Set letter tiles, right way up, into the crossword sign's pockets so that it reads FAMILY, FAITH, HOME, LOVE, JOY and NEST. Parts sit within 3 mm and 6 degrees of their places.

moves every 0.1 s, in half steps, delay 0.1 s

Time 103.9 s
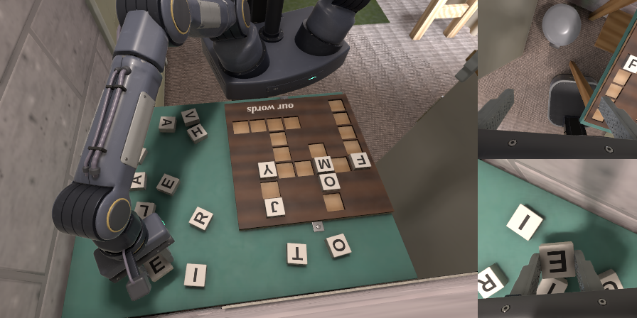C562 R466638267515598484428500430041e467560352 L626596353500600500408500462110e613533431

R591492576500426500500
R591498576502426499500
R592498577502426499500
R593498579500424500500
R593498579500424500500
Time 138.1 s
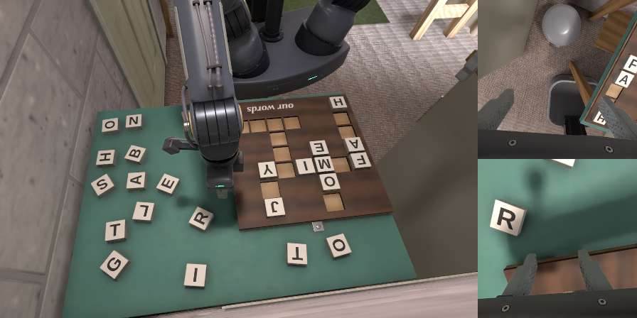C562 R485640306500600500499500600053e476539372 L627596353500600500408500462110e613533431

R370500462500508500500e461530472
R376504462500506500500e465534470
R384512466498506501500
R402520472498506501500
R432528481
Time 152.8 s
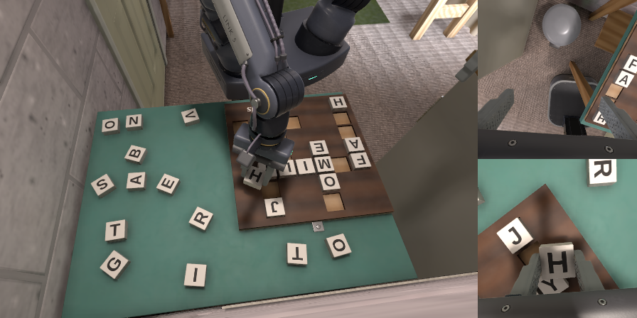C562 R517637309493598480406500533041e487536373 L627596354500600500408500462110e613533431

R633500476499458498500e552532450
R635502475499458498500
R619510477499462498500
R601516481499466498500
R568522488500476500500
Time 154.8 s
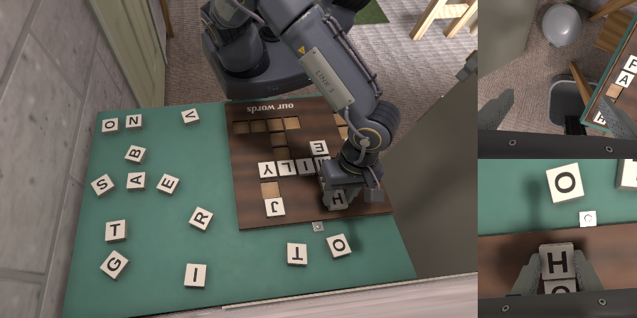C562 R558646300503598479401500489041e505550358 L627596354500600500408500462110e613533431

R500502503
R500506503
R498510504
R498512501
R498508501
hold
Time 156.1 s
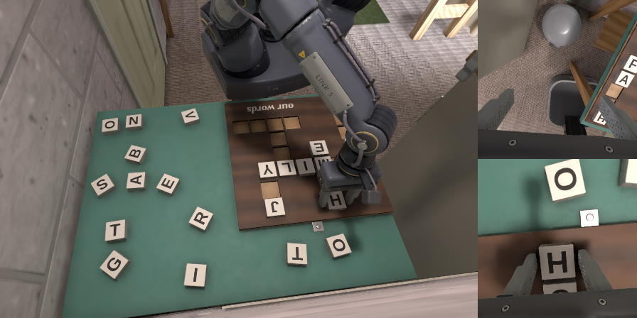C562 R558649300503598479401500489053e506551357 L627596354500600500408500462110e613533431

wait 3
R500480503
R497464500
R490458490503502500500
R477468475506504501500
R456476450511508501500
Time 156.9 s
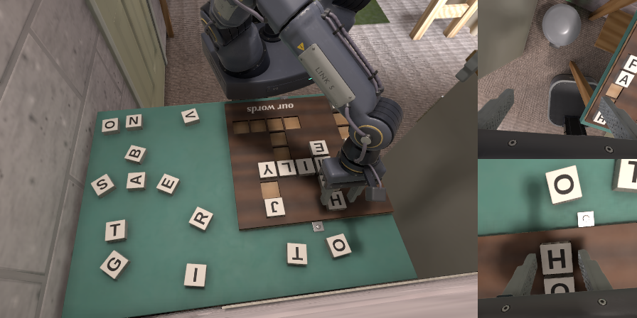C562 R557642299502598480401500490053e504549358 L627596354500600500408500462110e613533431

R437482430516512500500
R427492418517514502500
R426500416517516502500
R433512425516514500500
R441522435513512500500
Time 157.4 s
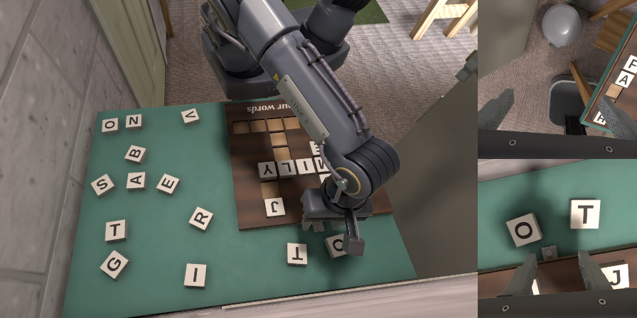C562 R540640280500600494400500501053e500562347 L627596353500600500408500462110e613533431

R457530455510508500500
R478532477504506499500
R492520491500502500500
R496508498
hold
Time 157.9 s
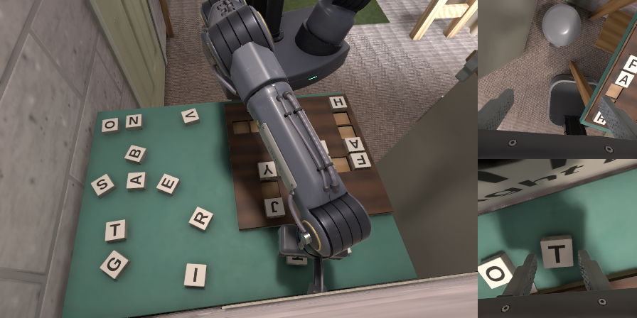C562 R533647271500600501400500506053e501572341 L627596354500600500408500462110e613532431

hold
hold
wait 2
R503498503
hold
hold
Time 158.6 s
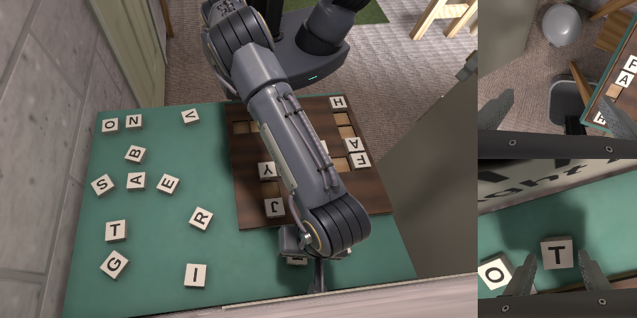C562 R533647271500600500400500506053e501572341 L627596354500600500408500462110e613533431

hold
R498506501
R497516503
R497520503
R500518503500502500482
R500512503
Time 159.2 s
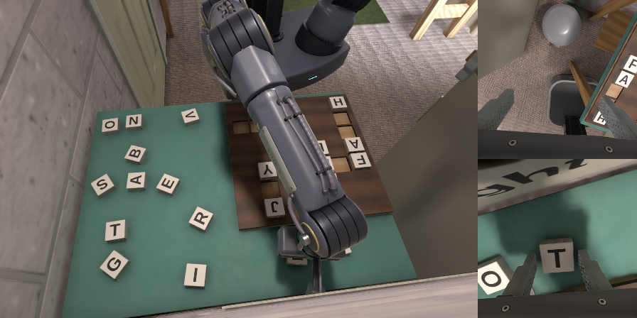C562 R533650271500600500400500506053e501573341 L627596354500600500408500462110e613533431

R500508503
hold
hold
hold
hold
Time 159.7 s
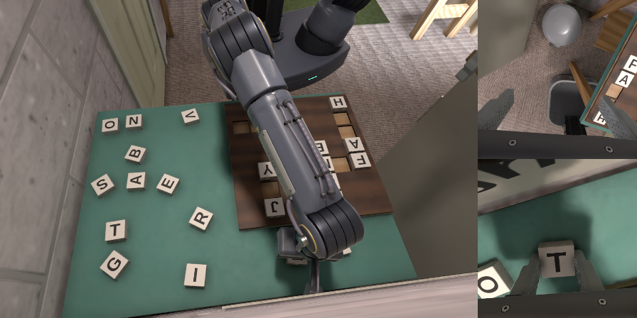C562 R533652271500600500400500507041e501573341 L627596354500600500408500462110e613532431

R500498503500500500492
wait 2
R498478501
R498456504
R494444518500498500500
R486444540500496500500
R473454571500496500500e450422544
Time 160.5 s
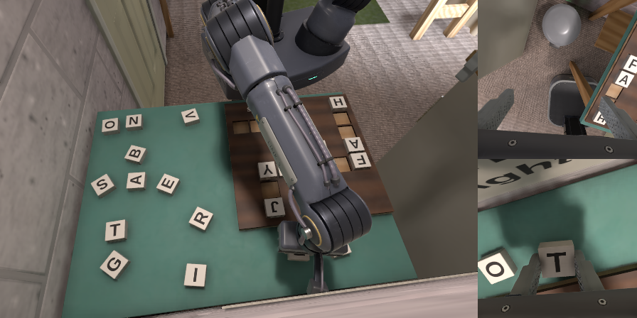C562 R532642275500600500400500506041e498566344 L627596353500600500408500462110e613532431

R463466600500494500500e437410559
R456480619500492500500e434412570
R453490629500492500500
R453498629503492500500
R450500632503492500500
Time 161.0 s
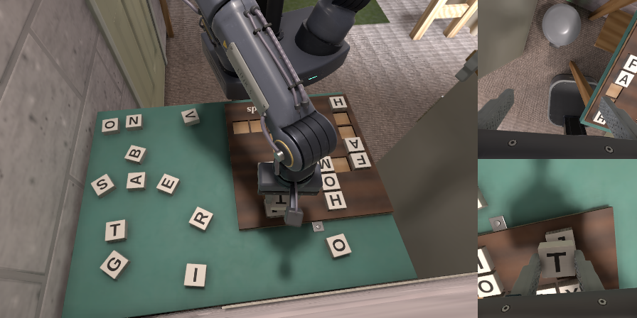C562 R521638304500600499400500499041e482544363 L627596354500600500408500462110e613533431

R450500632503492500500
R450498634501492502500
R453500632500492500500
R453502632502492499500
R456510622503492500500
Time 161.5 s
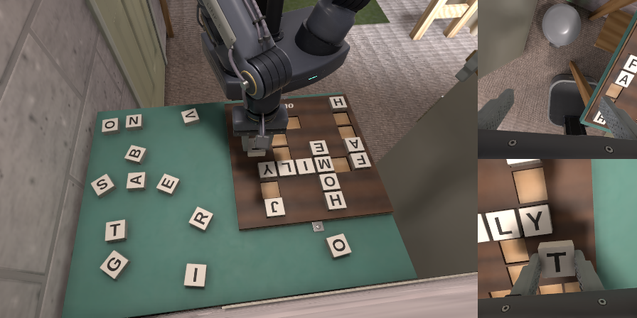C562 R509638339501600499400500492041e470532389 L627596354500600500408500462110e613533431

R463516606503494500500
R471524575501496502500
R481528547
R492530519
R499528508
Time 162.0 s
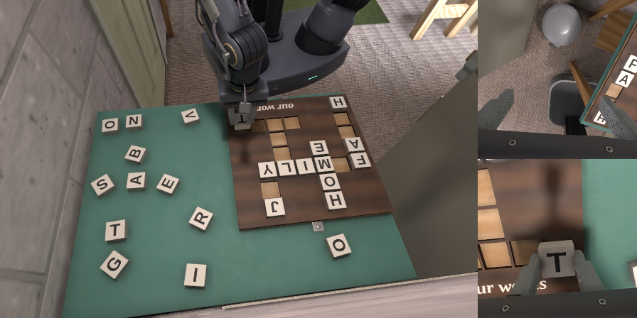C562 R503644356500600500401500489041e467530397 L627596354500600500408500462110e613533430

R500516503
hold
hold
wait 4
R500500500
hold
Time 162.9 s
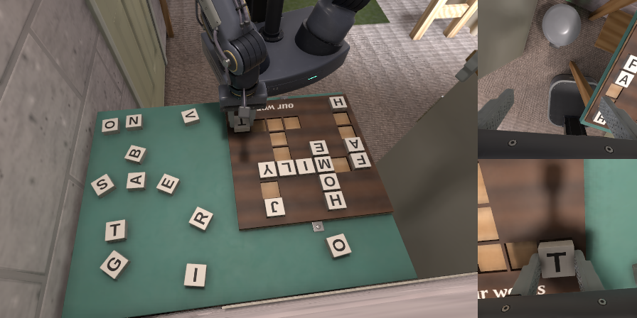C562 R503647356500600500401500489041e468530395 L627596354500600500408500462110e613533431

hold
R498498501
hold
R498500501
R498504501
R500508503500498500500
R500512503
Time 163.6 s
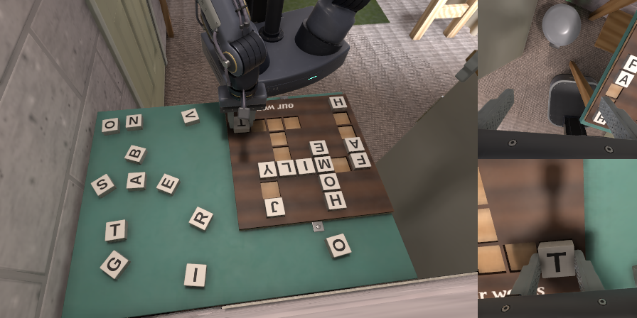C562 R503648356500600500401500488041e468530394 L627596354500600500408500462110e613533431

R500512503
hold
hold
hold
R500500500500500500512
hold
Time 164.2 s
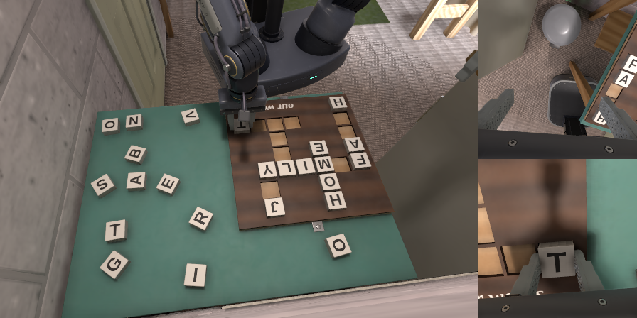C562 R503649356500600500401500488041e469531393 L627596354500600500408500462110e613533431

hold
R500500503
hold
hold
hold
R500480503
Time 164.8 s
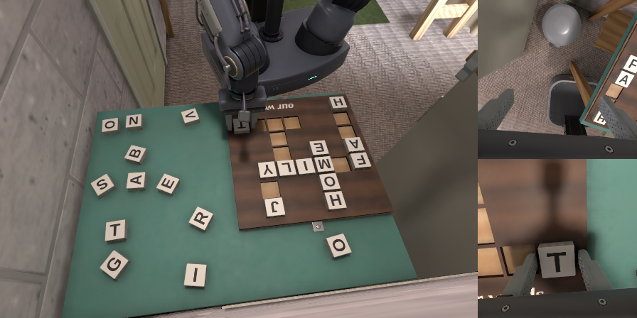C562 R503650356500600500401500488053e469531392 L627596354500600500408500462110e613533431

R497464503499500498500
R481460502
R458466503
R420472504
R387480505
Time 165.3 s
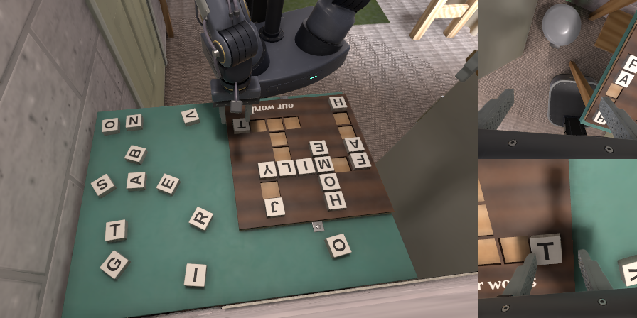C562 R494641356501600500401501488053e465529406 L627596354500600500408500462110e613533431

R369490507500498500500
R364496508
R360498509
R359500508
R360502506501498502500
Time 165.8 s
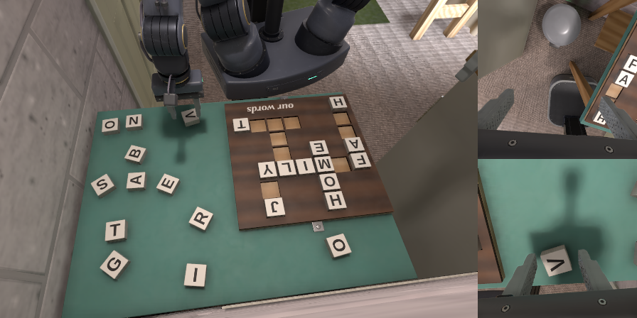C562 R459640358501600500401501487053e465528415 L627596354500600500408500462110e613533430

R361504508
R371512507
R387522508
R426530504
R457532504
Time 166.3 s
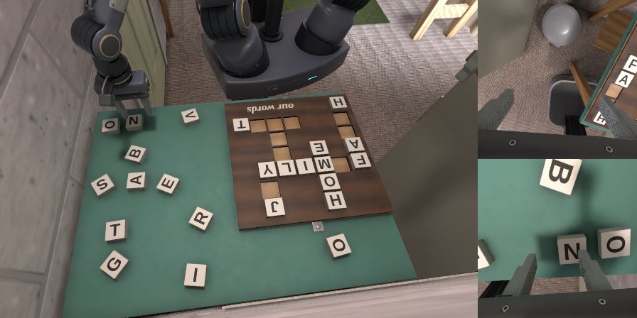C562 R430644360501600500401501486053e464530402 L626596353500600500408500462110e613533430

R483522504
hold
R501500502
hold
hold
hold
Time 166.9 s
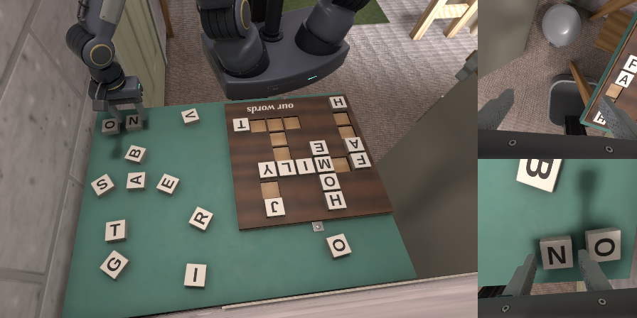C562 R427647360501600500401501486053e463531398 L626596354500600500408500462110e613533431

hold
R503498503
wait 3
R498508501498498501500
R498516501
R500520503
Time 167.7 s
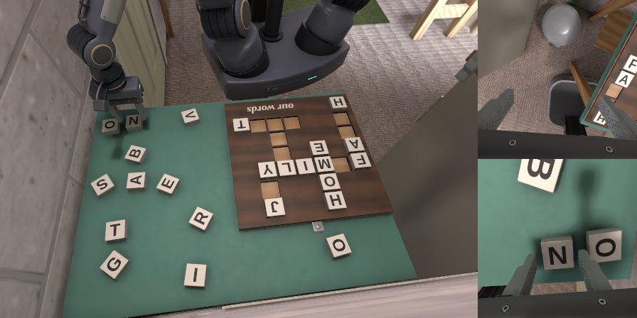C562 R427648360500600500401500485053e463531397 L627596354500600500408500462110e613533430

R501518502500500500482
R501512502
R501506502
hold
R500500503
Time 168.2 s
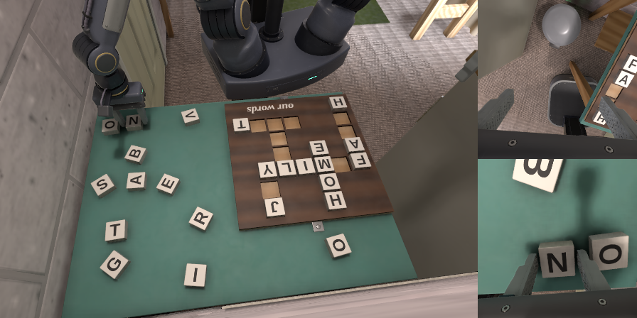C562 R427652360500600500401500485042e462532395 L626596353500600500408500462110e613533431

hold
hold
R500500503500500500492
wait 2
R500480503
R504460502
R518444500
R540444501
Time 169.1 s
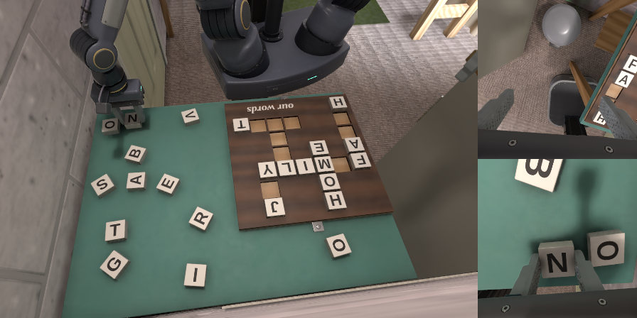C562 R428647360500600500401500485041e464530401 L626596353500600500408500462110e613533431

R575454503
R606468503
R626480502
R628492504500502500500
R629500505
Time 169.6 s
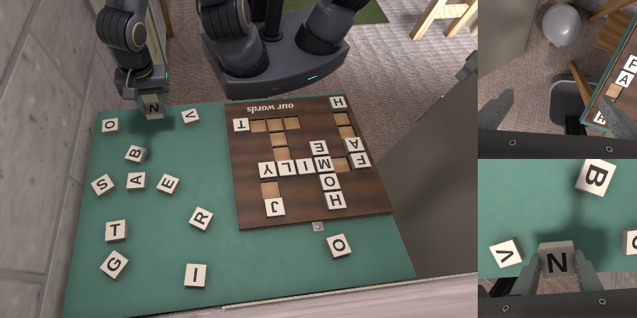C562 R452638360499600500401499485041e466528418 L627596354500600500408500462110e613533430

R630500504
R632500503
R630500504500502497500
R632500503
R633500502
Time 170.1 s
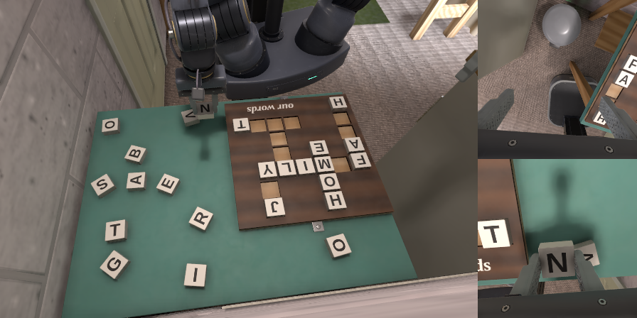C562 R486638360499600500401499487041e464529414 L627596353500600500408500462110e613533430

R632500503
R630500504500502497500
R633500504
R631504501
R623510502
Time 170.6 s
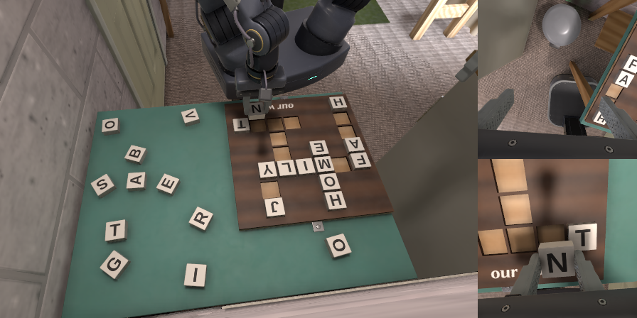C562 R519638360499600499401499487041e471530392 L627596354500600500408500462110e613533431

R603518503
R571524504e550520438
R540528501
R516528500
R504526502
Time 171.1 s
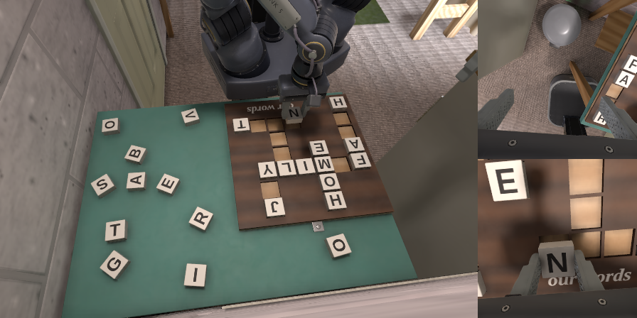C562 R539644360500600500401500487041e483534377 L627596354500600500408500462110e613533431

R500516503
hold
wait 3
R497500500
hold
hold
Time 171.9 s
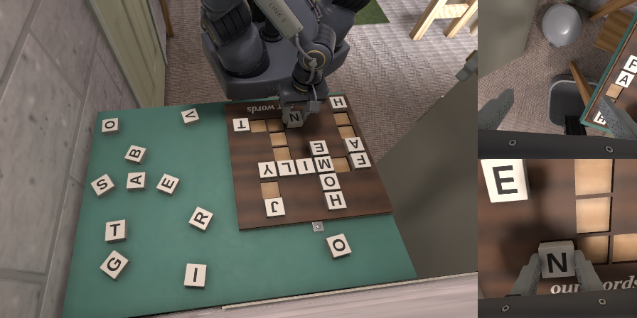C562 R539647360500600500401500487041e484535376 L627596354500600500408500462110e613533431

R497498503
hold
R498498501
R500500500500502500500
R498504501
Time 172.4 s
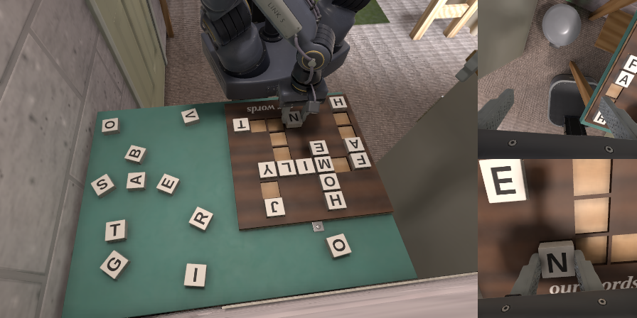C562 R539647360500600500401500488041e484535376 L627596354500600500408500462110e613533431

R500508503
R500512503
R500512503
hold
hold
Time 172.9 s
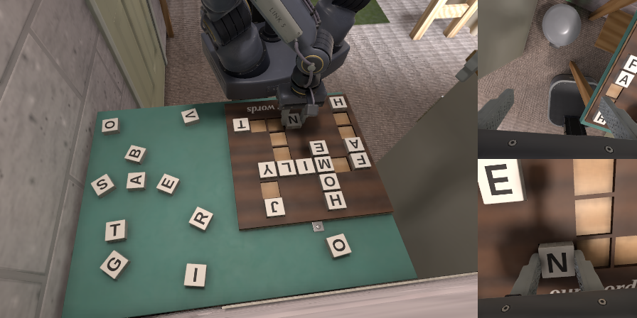C562 R539649360500600500401500488041e485535375 L627596354500600500408500462110e613533431

hold
R498500501500500500512
hold
hold
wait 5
R500482500
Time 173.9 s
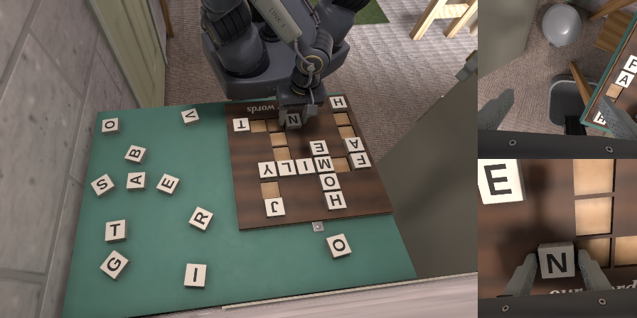C562 R539649360500600500401500488053e485535375 L627596354500600500408500462110e613533431

R497466500
R483460496
R463466486
R433476469
R405482457500502500500
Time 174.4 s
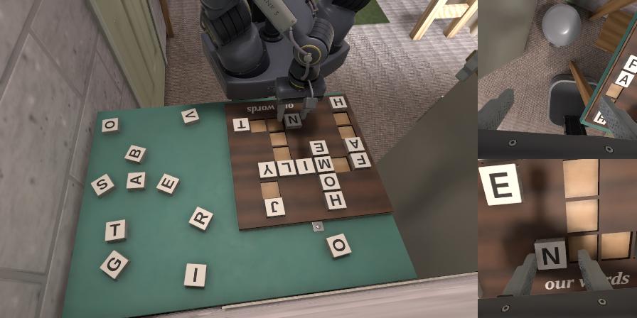C562 R534642358500600500401500488053e477533383 L627596354500600500408500462110e613533431

R387490451
R383494449
R380498446
R380498446501502502500
R381500447
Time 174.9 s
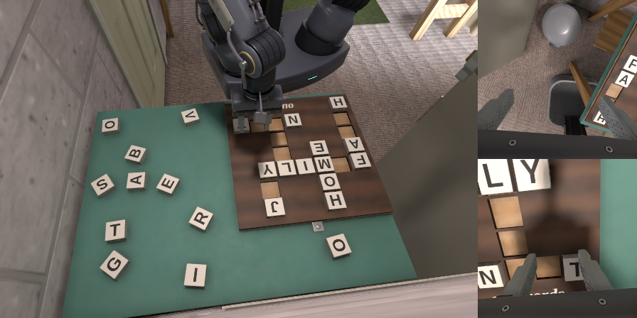C562 R504640344501600500401501490053e467531393 L627596354500600500408500462110e613533431

R383500449
R381498447
R384498448498502501500
R384500448
R381500447
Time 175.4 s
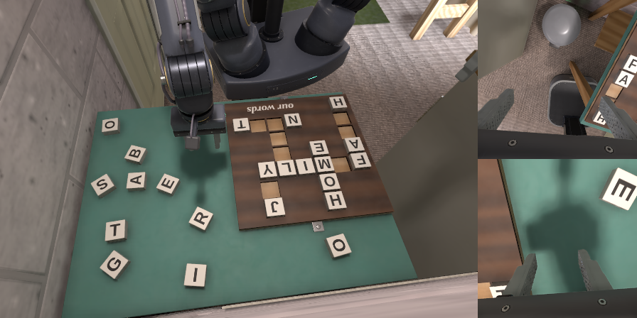C562 R473640330500600501400501491053e464533390 L627596354500600500408500462110e613533431

R381500447
R386504449
R397512453498502501500
R413520460e468536459
R437528474
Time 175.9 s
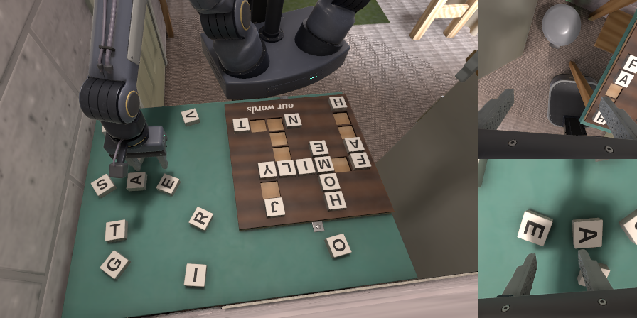C562 R444642317500600501400500492053e457541380 L626596353500600500408500462110e613533431

R466532487
R489520496
hold
hold
hold
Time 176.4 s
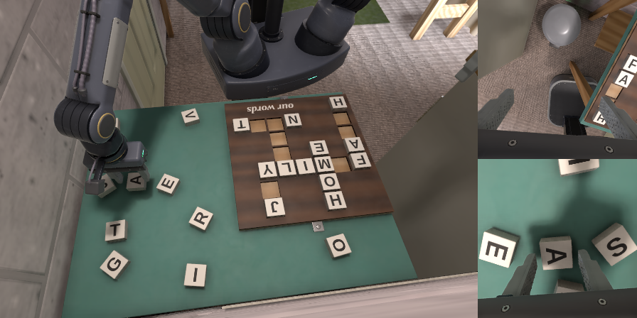C562 R437647314500600500400500492053e455544376 L626596353500600500408500462110e613533431

R501498502
hold
hold
R503496503
hold
R501498502
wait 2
R501506502
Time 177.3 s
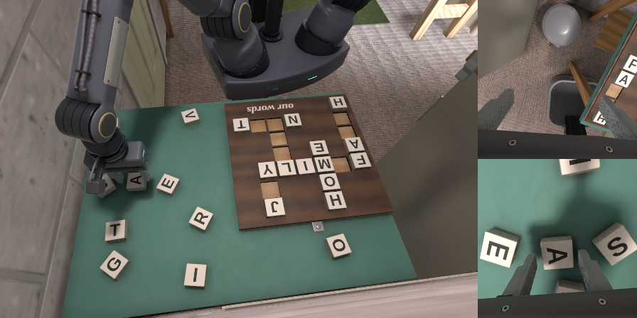C562 R438647314500600500400500492053e455544376 L626596353500600500408500462110e613533431

R501514502
R500520503
R500520503500500500482
R501514504
R500506503
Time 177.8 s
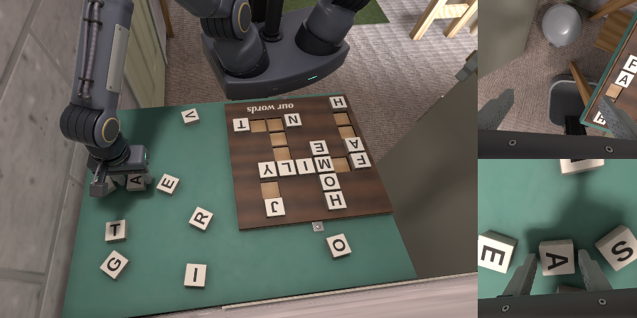C562 R438652314500600500400500492053e454546374 L626596353500600500408500462110e613533431

hold
hold
R501498502
hold
R501498502499500498492
hold
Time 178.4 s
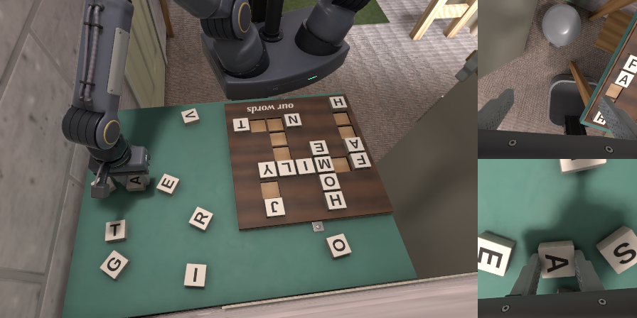C562 R437652314500600500400500492041e454546374 L626596353500600500408500462110e613533431

hold
R501478502
R504458502501500502500
R519444505500494503500
R542444507500486500500
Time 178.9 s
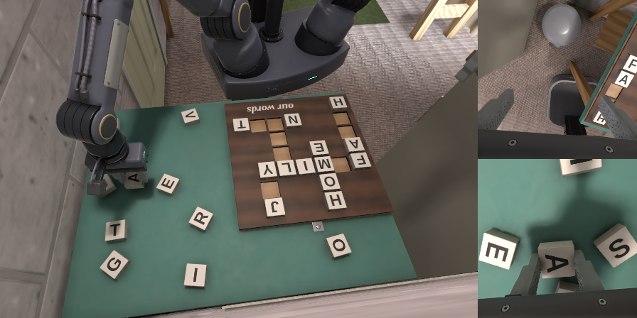C562 R439645314500600500400500491041e456543377 L626596353500600500408500462110e613533431

R579452510500472500500
R610466513500460500500
R629480515500454500500
R633490517500452500500
R633498517500452500500
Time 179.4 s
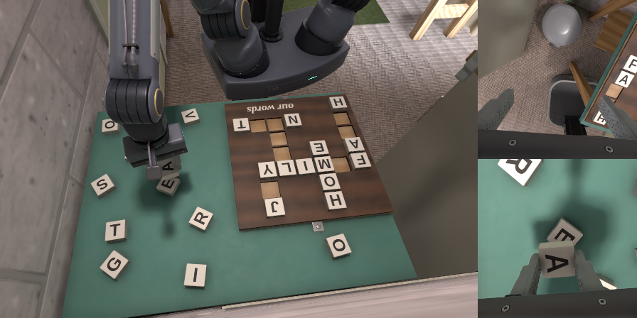C562 R467638317499600500409499458041e462537383 L627596354500600500408500462110e613533431

R633500517502454499500
R632498516502454499500
R635498516500452500500
R635498516499452498500
R635500516499452498500
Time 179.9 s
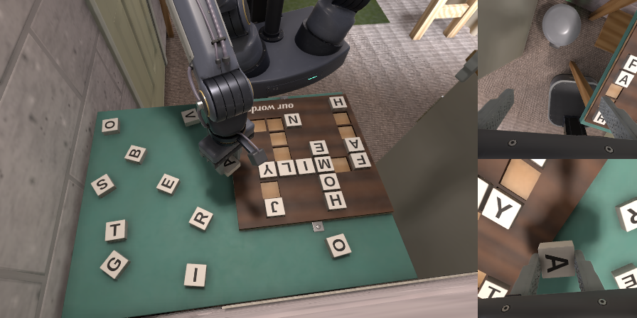C562 R501638320499600500435499424041e469537378 L627596353500600500408500462110e613533431

R636498517502452499500
R635498516502452499500
R632498516499452498500e550526448
R635500516499452498500
R633500517500452500500
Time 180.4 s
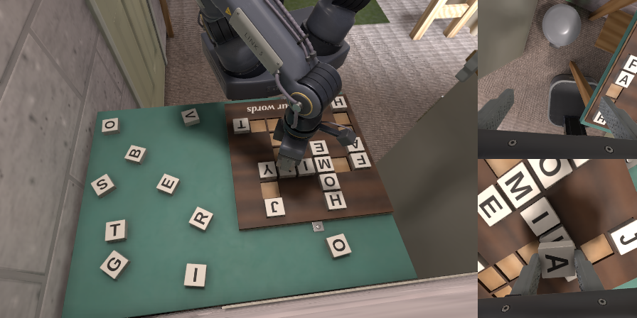C562 R537638324500600500474500403041e482543365 L627596354500600500408500462110e613533431

R629502515500454500500
R621510515499458498500
R605518512499462498500
R570524510499474498500
R536528506499486498500
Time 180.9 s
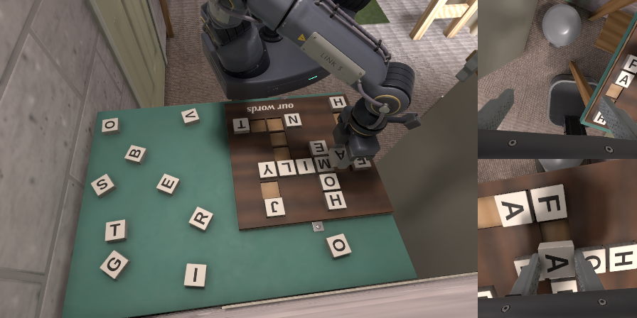C562 R566642327499600500509500400041e500551355 L627596354500600500408500462110e613533431

R513528503
R503526500
R498514501
hold
R498498501
